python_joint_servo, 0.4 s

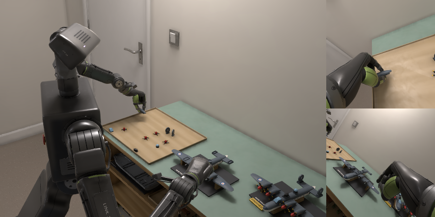R joints 3 51 -19 125 65 -25 -14, 440 -134 159, 45 47 -76, 55 53 65, 0, tips 21 44 80, 18 48 124, 6 44 74, -10 40 66, -22 38 59. L joints 59 93 -90 85 89 -19 31, 415 602 68, 15 -21 -97, -86 -51 -3, 5, tips 15 -31 124, 16 -58 126, 7 -44 65, -10 -42 58, -22 -41 52. Torso joints 460. Base. Camera -28 -1123 969, 28 85 -45, 95 -31 1
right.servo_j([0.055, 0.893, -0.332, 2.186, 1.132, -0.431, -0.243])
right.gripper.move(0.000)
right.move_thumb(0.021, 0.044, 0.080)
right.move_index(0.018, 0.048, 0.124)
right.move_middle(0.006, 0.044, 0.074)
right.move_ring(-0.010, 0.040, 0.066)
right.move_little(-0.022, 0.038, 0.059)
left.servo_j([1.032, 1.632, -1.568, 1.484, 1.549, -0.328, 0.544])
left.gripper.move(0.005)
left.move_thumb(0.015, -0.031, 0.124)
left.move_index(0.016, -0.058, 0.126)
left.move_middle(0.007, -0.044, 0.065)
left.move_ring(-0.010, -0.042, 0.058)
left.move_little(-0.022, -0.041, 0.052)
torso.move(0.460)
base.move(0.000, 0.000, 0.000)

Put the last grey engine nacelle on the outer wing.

right.servo_j([0.055, 0.892, -0.332, 2.186, 1.131, -0.433, -0.242])
right.move_index(0.017, 0.047, 0.125)
right.move_middle(0.006, 0.044, 0.075)
left.servo_j([1.121, 1.611, -1.550, 1.419, 2.227, -0.548, -0.430])
left.gripper.move(0.000)
left.move_thumb(0.015, -0.039, 0.122)
left.move_index(0.017, -0.052, 0.123)
left.move_middle(0.007, -0.044, 0.064)
left.move_little(-0.021, -0.041, 0.052)
